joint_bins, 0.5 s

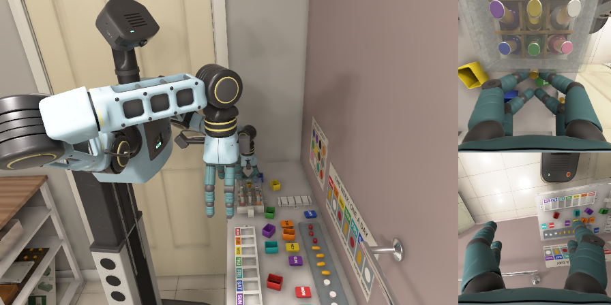R joints -2 122 23 118 -53 91 126, 364 -304 456, 0 0 -100, 0 100 0, 112, tips 19 -66 131, 19 66 131, -19 66 131, -19 -66 131. L joints -17 49 -3 111 45 -85 25, 338 370 51, 0 0 -100, -99 -13 0, 12, tips 18 14 130, 19 -15 130, -19 -8 130, -19 7 130. Torso joints 864. Base. Camera 471 -841 831, -15 87 -46, 99 14 -5

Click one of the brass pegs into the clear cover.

128 128 128 128 128 128 128 255 128 128 128 128 128 128 128 128 128 128 128 128 128 128 128 128 128 128 128 36 128 129 128 128 128 128 128 123 128 128 133 128 128 128 128 128
